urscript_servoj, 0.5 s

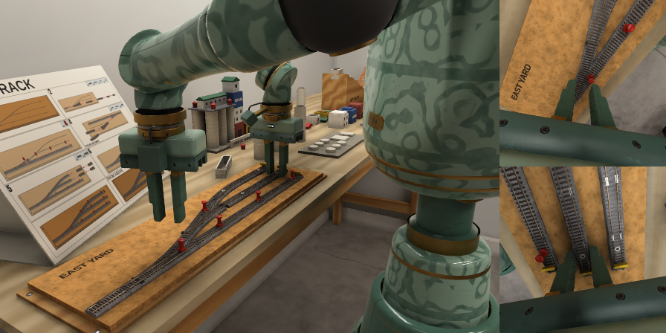R joints 55 55 -94 126 -157 90 0, 282 -215 15, 1 0 -100, 78 -63 0, 21. L joints 75 21 -93 79 -133 93 -78, 495 101 69, 0 0 -100, -94 33 0, 21. Torso joints 425. Base. Camera 434 662 318, -10 -94 -31, -99 11 -3
servoj([0.9540, 0.9535, -1.6435, 2.2052, -2.7473, 1.5784, 0.0030]) # right
rq_move(206) # right
servoj([1.3126, 0.3742, -1.6151, 1.3756, -2.3200, 1.6172, -1.3574]) # left
rq_move(207) # left
set_torso([0.425])
set_base([0.000, 0.000, 0.0000])

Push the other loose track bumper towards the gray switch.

servoj([0.9590, 0.9271, -1.6405, 2.1861, -2.7435, 1.5869, 0.0029]) # right
rq_move(254) # right
set_base([0.000, 0.000, -0.0001])
